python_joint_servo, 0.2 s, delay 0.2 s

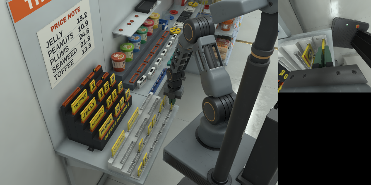R joints 26 39 123 -1 17 -133, 388 -158 861, 0 -1 -100, -95 -33 0, 5. Torso joints 575. Base. Camera -229 786 1897, 51 -56 -66, -74 -67 0
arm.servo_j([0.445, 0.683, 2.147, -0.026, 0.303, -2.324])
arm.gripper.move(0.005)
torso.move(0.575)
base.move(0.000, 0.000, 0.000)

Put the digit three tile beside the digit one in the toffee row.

arm.servo_j([0.437, 0.587, 2.166, -0.021, 0.381, -2.321])
arm.gripper.move(0.000)
